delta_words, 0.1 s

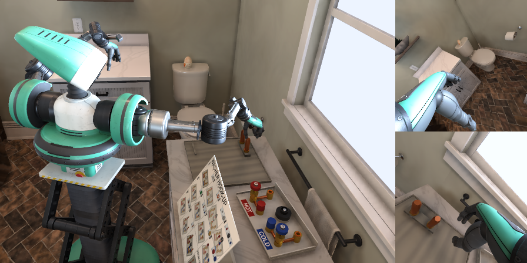R 313 915 1332, 1 100 -2, 96 -1 28, 39, tips 15 20 125, 23 73 126, 7 74 126, -10 40 66, -21 39 60. L -394 647 1535, 0 100 0, -22 0 -97, 96, tips 15 12 123, 21 -106 124, 4 -106 125, -13 -107 122, -28 -104 102. Base. Camera 1884, 3 56 83, 100 -4 0

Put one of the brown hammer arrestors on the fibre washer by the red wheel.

R left 1 down 16 away 41 ccw 6 open 1t500500500i500500500m500500500r500500500l500500500 L right 0
